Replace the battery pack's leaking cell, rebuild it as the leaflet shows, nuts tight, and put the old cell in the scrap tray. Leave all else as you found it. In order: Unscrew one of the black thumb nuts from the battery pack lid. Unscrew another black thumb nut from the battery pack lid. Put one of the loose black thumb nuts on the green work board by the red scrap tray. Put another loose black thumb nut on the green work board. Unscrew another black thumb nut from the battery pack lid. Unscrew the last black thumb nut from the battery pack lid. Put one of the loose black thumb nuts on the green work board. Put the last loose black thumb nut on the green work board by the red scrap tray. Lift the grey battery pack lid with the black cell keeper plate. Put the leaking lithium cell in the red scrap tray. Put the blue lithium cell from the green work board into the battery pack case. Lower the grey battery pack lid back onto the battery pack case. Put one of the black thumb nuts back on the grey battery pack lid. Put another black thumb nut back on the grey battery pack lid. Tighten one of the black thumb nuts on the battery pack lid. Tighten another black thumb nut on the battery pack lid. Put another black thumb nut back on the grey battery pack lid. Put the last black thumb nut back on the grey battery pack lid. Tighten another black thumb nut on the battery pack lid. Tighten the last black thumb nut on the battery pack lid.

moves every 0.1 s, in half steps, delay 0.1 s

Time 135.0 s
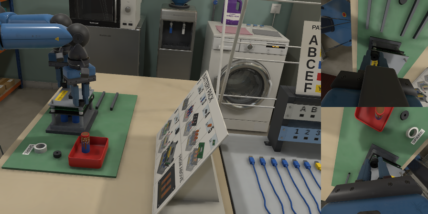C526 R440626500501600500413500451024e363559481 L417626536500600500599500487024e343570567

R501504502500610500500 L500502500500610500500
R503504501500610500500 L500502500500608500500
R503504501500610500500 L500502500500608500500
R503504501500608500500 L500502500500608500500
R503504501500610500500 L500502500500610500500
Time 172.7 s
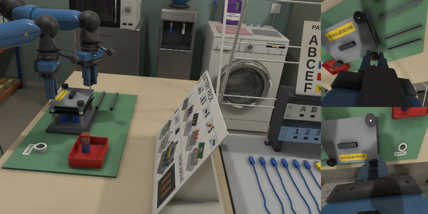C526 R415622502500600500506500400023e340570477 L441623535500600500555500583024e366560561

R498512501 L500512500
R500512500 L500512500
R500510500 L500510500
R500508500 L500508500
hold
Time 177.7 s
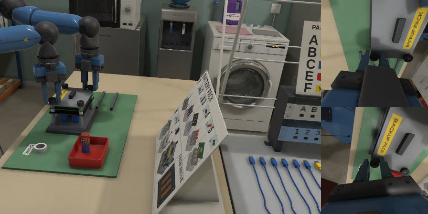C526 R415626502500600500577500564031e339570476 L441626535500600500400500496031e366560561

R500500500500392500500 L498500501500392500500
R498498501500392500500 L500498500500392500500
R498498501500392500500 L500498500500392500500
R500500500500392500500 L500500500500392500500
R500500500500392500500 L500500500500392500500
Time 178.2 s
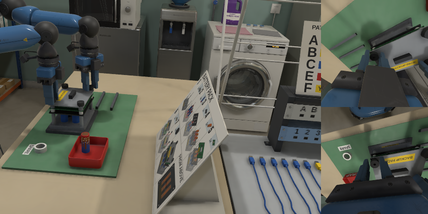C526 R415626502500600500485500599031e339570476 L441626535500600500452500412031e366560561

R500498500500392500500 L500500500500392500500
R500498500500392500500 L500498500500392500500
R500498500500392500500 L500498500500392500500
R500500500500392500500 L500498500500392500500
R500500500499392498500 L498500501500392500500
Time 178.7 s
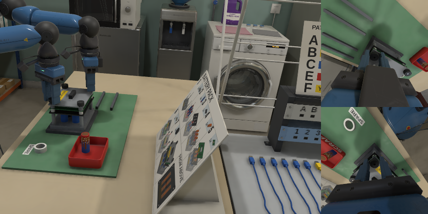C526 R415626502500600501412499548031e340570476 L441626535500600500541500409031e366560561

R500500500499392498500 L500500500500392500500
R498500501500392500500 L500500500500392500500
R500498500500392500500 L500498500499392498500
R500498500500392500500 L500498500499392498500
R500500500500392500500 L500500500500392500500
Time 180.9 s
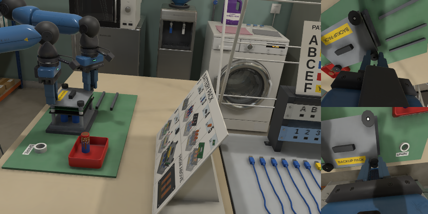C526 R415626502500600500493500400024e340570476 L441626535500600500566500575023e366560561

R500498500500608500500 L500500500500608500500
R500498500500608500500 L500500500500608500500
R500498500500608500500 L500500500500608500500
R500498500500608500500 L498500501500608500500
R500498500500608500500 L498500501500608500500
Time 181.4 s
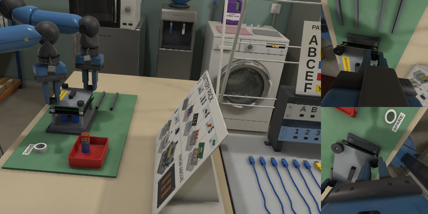C526 R415626502500600500407500464024e340570476 L441626535500600500596500472023e366560561

R500498500500608500500 L498500501500608500500
R500498500500608500500 L498500501500608500500
R500498500500608500500 L498500501500608500500
R500498500500608500500 L498500501500608500500
R500498500500608500500 L498500501500608500500
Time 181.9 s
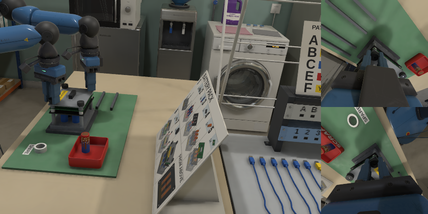C526 R415626502500600500415500553024e340570476 L441626535500600500536500407023e366560561

R500498500500608500500 L498500501500608500500
R500498500500608500500 L498500501500608500500
R500498500500608500500 L498500501500608500500
R500498500500608500500 L498500501500608500500
R500498500500608500500 L498500501500608500500
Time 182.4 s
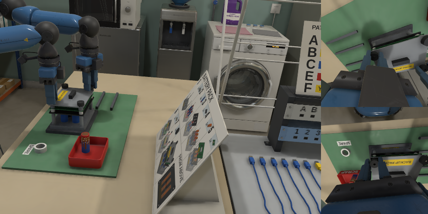C526 R415626502500600500512500599024e340570476 L441626535500600500431500428023e366560561

R500498500500608500500 L498500501500608500500
R500498500500608500500 L498500501500608500500
R500498500500608500500 L498500501500608500500
R500498500500608500500 L498500501500608500500
R500498500500608500500 L500500500502608499500
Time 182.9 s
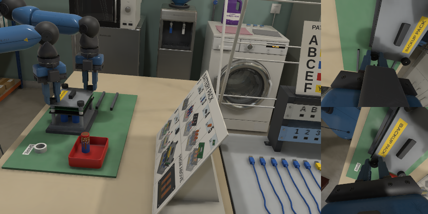C526 R415626502500600500591500541024e340570476 L441626535500600500402500522023e366560561

R500498500500608500500 L500500500502608499500
R500498500500608500500 L500500500500608500500
R500498500500608500500 L500500500500608500500
R500498500500608500500 L500500500500608500500
R500498500500600500510 L500500500500600500510
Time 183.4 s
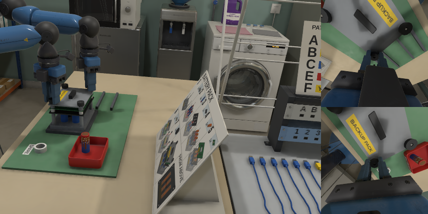C526 R415626502500600500582500443024e340570476 L441626535500600500468500595023e366560561

R500498500500564500507 L500500500500564500508
hold
hold
hold
hold
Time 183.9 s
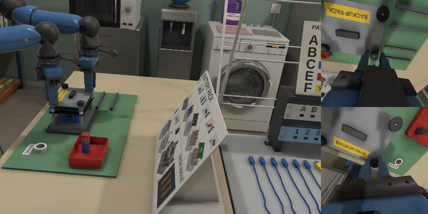C526 R415626502500600500555500417024e340570476 L441627535500600500506500600031e366560561

hold
hold
hold
hold
R497500499500494500500 L498498501500494500500
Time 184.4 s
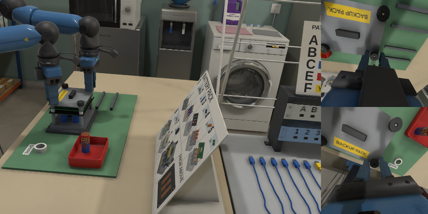C526 R416626502500600500555500417031e340570476 L441626535500600500506500600031e366560561

R498500501500456500500 L498498501500456500500
R500500500500414500500 L500500500500414500500
R500500500500394500500 L500500500500394500500
R500500500500392500500 L500500500500392500500
R500500500500392500500 L500500500500392500500
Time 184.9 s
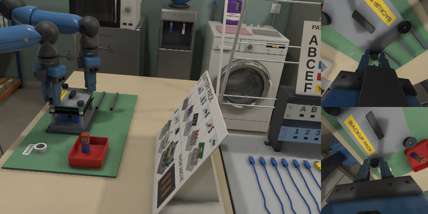C526 R415626502500600500594500467031e340570476 L441626535500600500445500583031e366560561

R500500500500392500500 L500500500500392500500
R498498501500392500500 L500498500500392500500
R498498501500392500500 L498498501500392500500
R500500500500392500500 L498500501500392500500
R500500500500392500500 L499500498500392500500
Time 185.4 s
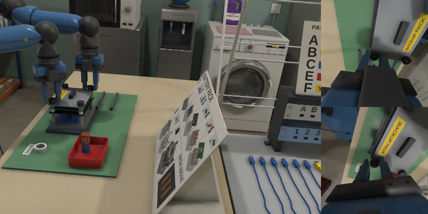C526 R415626502500600500570500571031e339570476 L441626535500600500401500485031e366560561

R500498500500392500500 L499500498500392500500
R500500500500392500500 L500498500500392500500
R500500500500394500500 L500498500500394500500
R500498500500392500500 L500500500500392500500
R500498500500392500500 L498500501500392500500
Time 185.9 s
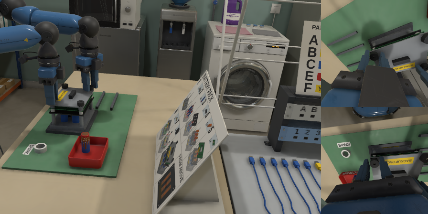C526 R415626502500600500475500597031e340570476 L441626535500600500461500408031e366560561

R498500501500392500500 L500498500500392500500
R497500499500392500500 L500500500498392501500
R499500498500392500500 L500500500498392501500
R500500500499392498500 L498500501500392500500
R500500500499392498500 L500498500500392500500
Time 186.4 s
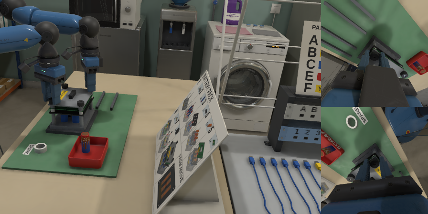C526 R415626502500600500404500529031e340570476 L441626535500600500559500419031e366560561

R498500501500392500500 L500498500500392500500
R500498500500392500500 L500498500500392500500
R500498500500392500500 L500500500500392500500
R500500500500392500500 L500500500500392500500
R500500500500392500500 L500500500500392500500
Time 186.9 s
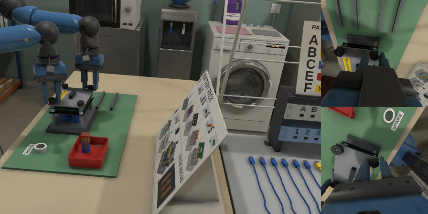C526 R415626502500600500419500441031e340570476 L441626535500600500600500499031e366560561

R500500500500392500500 L500500500500392500500
R500500500500392500500 L500498500500392500500
R498498501499400498500 L500498500500400500500
R498498501499438498500 L498500501500438500500
R500500500500478500500
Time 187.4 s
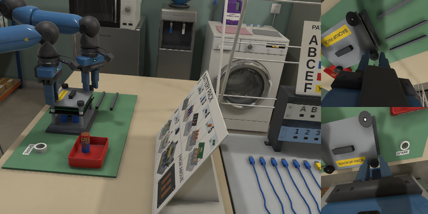C526 R415626502500600500502500400031e340570476 L441626535500600500558500581031e366560561

hold
R500500500500502500469 L500498500500500500469
hold
hold
L500500500
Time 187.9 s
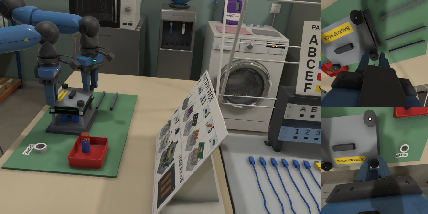C526 R415626502500600500506500400023e340570476 L441626535500600500555500583031e366560561

hold
hold
hold
hold
R500498500500544500500 L500500500502546499500
R500498500500590500500 L500500500500592500500
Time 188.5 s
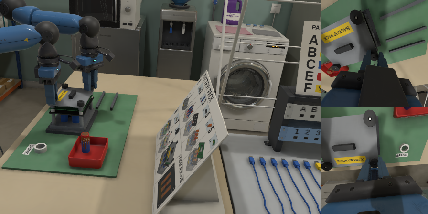C526 R415626502500600500502500400022e340570476 L441626535500600500559500581023e366560561

R500498500500608500500 L500500500500606500500
R500498500500608500500 L499500498500608500500
R500498500500608500500 L499500498500608500500
R500498500500608500500 L500500500500608500500
R500498500500608500500 L500500500500608500500
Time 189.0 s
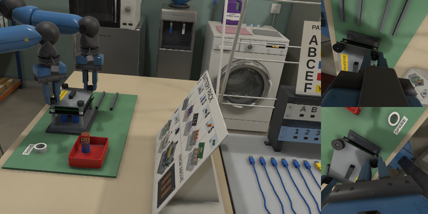C526 R415626502500600500411500454022e340570476 L441626535500600500598500483022e366560561

R500498500500608500500 L500500500500608500500
R500498500500608500500 L500500500500608500500
R500498500500608500500 L498500501500608500500
R500498500500608500500 L498500501500608500500
R500498500500608500500 L497500499500608500500
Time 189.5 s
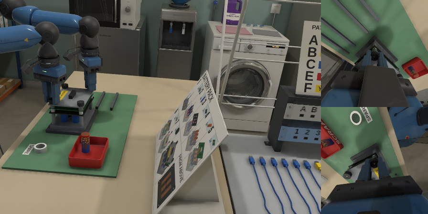C526 R415626502500600500415500553022e340570476 L441626535500600500536500407022e366560561

R500498500500608500500 L497500499500608500500
R500498500500608500500 L498500501498608501500
R500498500500608500500 L498500501498608501500
R500498500500608500500 L498500501500608500500
R500498500500608500500 L498500501500608500500
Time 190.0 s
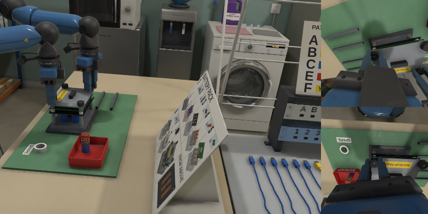C526 R415626502500600500491500600022e340570476 L441626535500600500447500415022e366560561

R500498500500608500500 L498500501500608500500
R500498500500608500500 L498500501500608500500
R500498500500608500500 L498500501500608500500
R500498500500608500500 L498500501500608500500
R500498500500608500500 L500500500500608500500
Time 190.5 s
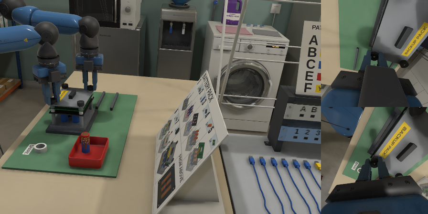C526 R415626502500600500581499559022e339570476 L441626535500600500400500502022e366560561

R500498500500608500500 L500500500500608500500
R500498500500608500500 L500500500500608500500
R500498500501608502500 L500500500500608500500
R500498500500608500500 L500500500500608500500
R500498500500608500500 L500500500500608500500
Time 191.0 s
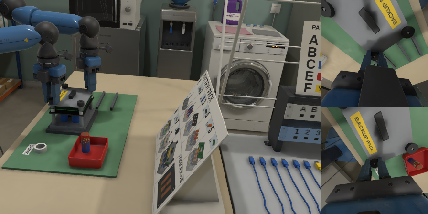C526 R415627502500600500592500462022e339570476 L441627535500600500450500586022e366560561

R500498500500602500510 L500500500500600500510
R500498500500564500509 L500500500500562500509
L500500500500522500500
hold
hold
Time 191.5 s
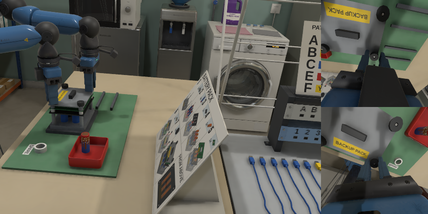C526 R416626502500600499555499417031e340570476 L441627535500600500506500600031e366560561

R497500499
R497500499500492500500 L498500501500492500500
R498500501500454500500 L498498501500454500500
R500500500500414500500 L500498500500414500500
R500500500500396500500 L500500500500396500500
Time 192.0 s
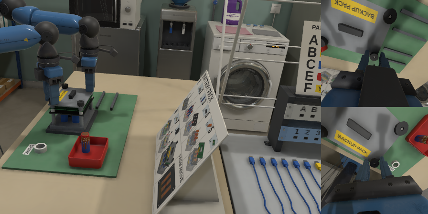C526 R415626502500600500580499440031e339570476 L441627535500600500472500596031e366560561

R500500500501392502500 L500500500500392500500
R500500500500392500500 L500500500500392500500
R500500500500392500500 L500500500500392500500
R498500501500392500500 L497500499500392500500
R498498501500392500500 L497498499500392500500
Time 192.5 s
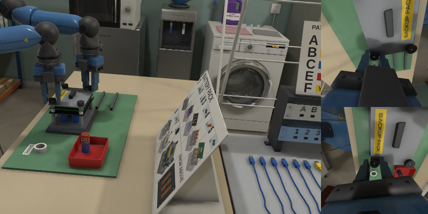C526 R415627502500600500593500537031e339570476 L441627535500600500403500526031e366560561

R498498501500392500500 L500498500501392502500
R500498500500392500500 L500500500501392502500
R502500499500392500500 L500500500500392500500
R500500500500392500500 L500500500500392500500
R500500500500392500500 L500498500500392500500
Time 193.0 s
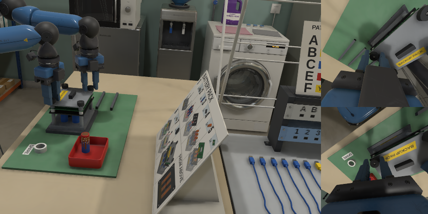C526 R415626502500600500526500597031e339570476 L441627535500600500421500439031e366560561

R500500500500392500500 L500498500500392500500
R500498500500392500500 L500500500500392500500
R498498501500392500500 L500500500500392500500
R500500500500392500500 L500498500500392500500
R500500500500392500500 L500498500500392500500
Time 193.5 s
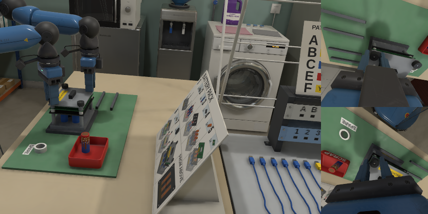C526 R415626502500600501431499572031e340570476 L441627535500600500512500401031e366560561

R500500500499392498500 L500500500500392500500
R497500499499392498500 L498500501500392500500
R497500499500392500500 L498498501500392500500
R500498500500392500500 L500498500500392500500
R500498500500392500500 L500500500500392500500
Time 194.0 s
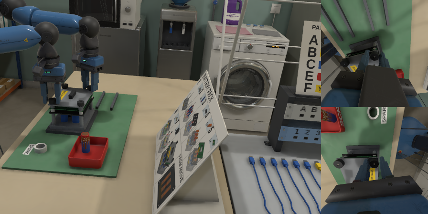C526 R415626502500600500405500468031e340570476 L441626535500600500595500469031e366560561

R500500500500392500500 L500500500500392500500
R500500500500394500500 L500500500500394500500
R500500500499392498500 L500500500500392500500
R500500500499392498500 L500500500500392500500
R498500501500400500500 L500498500502400499500
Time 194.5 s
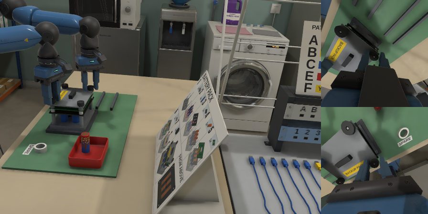C526 R415627502500600500479500402031e340570476 L441627535500600500576501565031e366560561

R498498501500438500500 L498498501502438499500
R500498500500478500500
L500500500
R500500500500502500469 L500500500500500500469
hold
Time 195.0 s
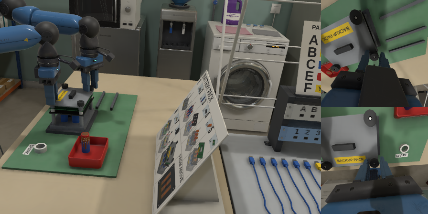C526 R415626502500600500507500400031e340570476 L441627535500600500555500583031e366560561

R500500500500500500500
hold
hold
hold
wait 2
R500498500500546500500 L500500500500546500500
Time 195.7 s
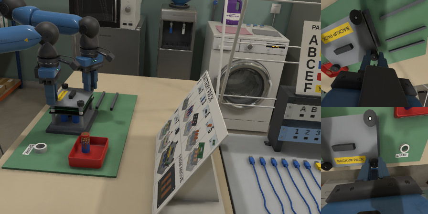C526 R415627502500600500506500400024e340570476 L441627535500600500555500583023e366560561

R500498500500592500500 L500500500500592500500
R500498500500606500500 L499500498500606500500
R500498500500608500500 L499500498500606500500
R500498500500608500500 L499500498498608501500
R500498500500608500500 L499500498498608501500
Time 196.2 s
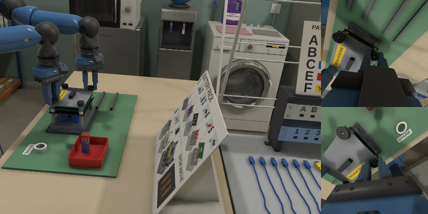C526 R415627502500600500429500430024e340570476 L441627535500600500599500514023e366560561

R500498500500608500500 L499500498500608500500
R500498500500608500500 L499500498500610500500
R500498500500608500500 L497500499500608500500
R500498500500608500500 L497500499500608500500
R500498500500608500500 L497500499501608502500
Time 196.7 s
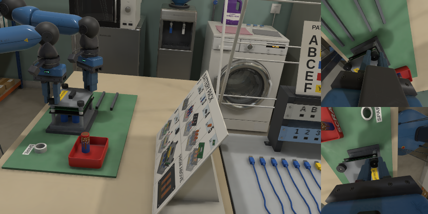C526 R415627502500600500401500514024e340570476 L441627535500600500570500429023e366560561

R500498500500608500500 L497500499501608502500
R500498500500608500500 L497500499500608500500
R500498500500608500500 L497500499500608500500
R500498500500608500500 L498500501500608500500
R500498500500608500500 L498500501500608500500
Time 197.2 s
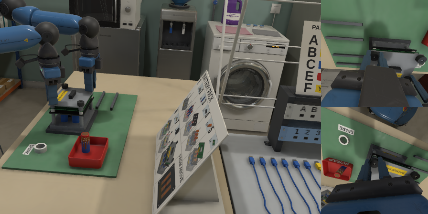C526 R415627502500600500461500592024e340570476 L441627535500600500475500403023e366560561

R500498500500608500500 L498500501500608500500
R500498500500608500500 L498500501502608499500
R500498500500608500500 L498500501502608499500
R500498500500608500500 L498500501500608500500
R500498500500608500500 L498500501500608500500
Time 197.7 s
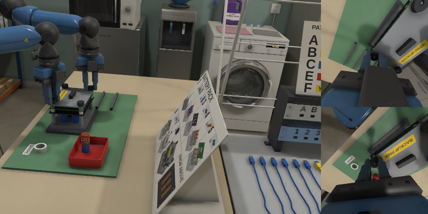C526 R415627502500600500567500574024e340570476 L441627535500600500402500481023e366560561

R500498500500608500500 L498500501502608499500
R500498500500608500500 L500500500500608500500
R500498500500608500500 L500500500500608500500
R500498500500610500500 L500500500500608500500
R500498500500608500500 L500500500500608500500
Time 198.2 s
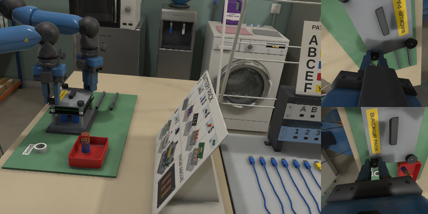C526 R415627502500600500600500491024e340570476 L441627535500600500426500567023e366560561

R500498500500608500500 L500500500500608500500
R500498500500600500510 L500500500500600500510
R500498500500562500508 L500500500500562500507
R500498500500522500500 L500498500500522500500
hold
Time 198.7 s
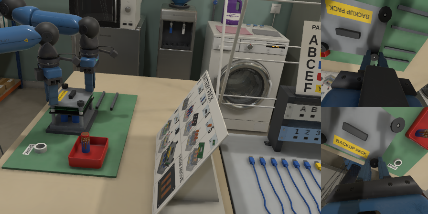C526 R415627502500600500555500417024e340570476 L441627535500600500506500600023e366560561

hold
L500500500
hold
hold
R498500501500492500500 L500498500500492500500
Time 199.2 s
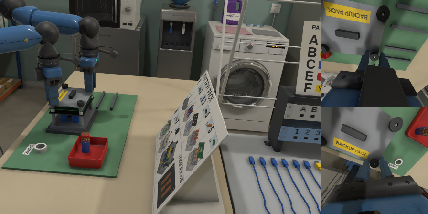C526 R416626502500600500555500417032e340570476 L441627535500600500506500600030e366560561

R498500501500456500500 L500498500500456500500
R498500501500414500500 L500500500500416500500
R499500498500396500500 L498500501500396500500
R500500500500394500500 L498500501500392500500
R500500500500394500500 L500500500500394500500
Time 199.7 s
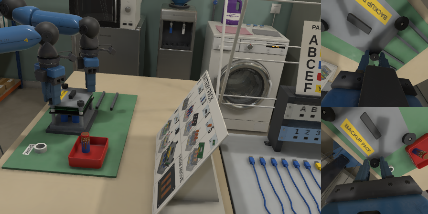C526 R415627502500600500590500457032e340570476 L441627535500600500454500589030e366560561

R500500500500392500500 L500500500500394500500
R500500500500392500500 L500498500500392500500
R498500501500394500500 L500498500500394500500
R498498501500394500500 L500500500500394500500
R500498500500394500500 L500500500500394500500
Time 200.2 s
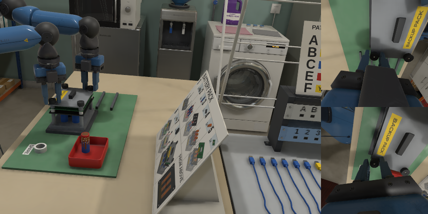C526 R415627502500600500584500554032e339570476 L441627535500600500400500508030e366560561

R500500500500394500500 L497498499500392500500
R500500500500392500500 L499498498500392500500
R500500500500392500500 L500500500500394500500
R500498500500394500500 L500500500500394500500
R500498500500394500500 L498500501500394500500
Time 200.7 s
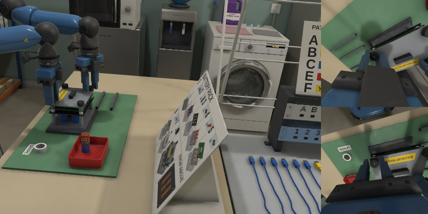C526 R415627502500600500488500599032e340570476 L441627535500600500450500414030e366560561

R500500500500394500500 L500500500500394500500
R497500499500392500500 L500500500500392500500
R497500499500400500500 L500498500500400500500
R500500500500440500500 L500498500500438500500
R500498500500480500500
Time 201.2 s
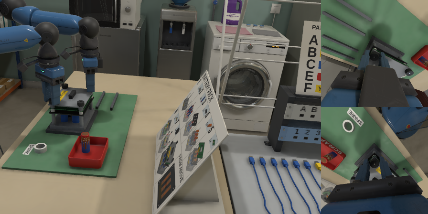C526 R415627502500600500412499548032e340570476 L441627535500600500541500409030e366560560

R500498500
R500500500500500500469 L498500501500500500469
hold
hold
hold
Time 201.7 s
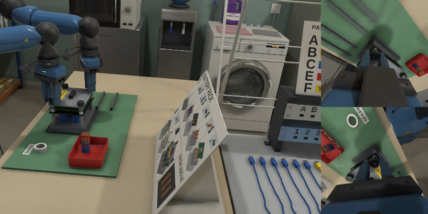C526 R415627502500600500410499545029e340570476 L441627535500600500545500411023e366560561

hold
hold
R500500500499506498500 L500500500500508500500
R500500500500542500500 L500500500500544500500
R500500500500582500500 L500500500500580500500
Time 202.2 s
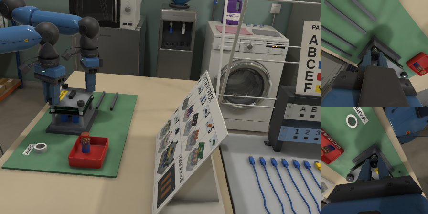C526 R415627502500600501413499550022e340570476 L441627535500600500538500408022e366560561

R500500500500598500500 L500500500500598500500
R500500500498600501500 L500500500500602500500
R500500500498602501500 L500500500500602500500
R500500500500602500500 L500498500500600500500
R500500500500600500500 L500500500500600500500
